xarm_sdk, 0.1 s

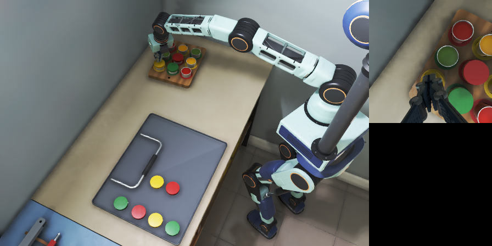R 744 260 861, 29 -7 -95, -23 -97 0, 0. Base. Camera -281 912 2072, 45 -35 -82, -62 -79 0
arm.set_servo_cartesian([744.0, 260.4, 860.9, 179.8, -17.6, -13.5])
arm.set_gripper_position(0)
base.move(0.0, 0.0, 0.0)

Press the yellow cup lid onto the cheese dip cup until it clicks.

arm.set_servo_cartesian([743.9, 260.3, 860.8, 179.9, -17.7, -13.5])
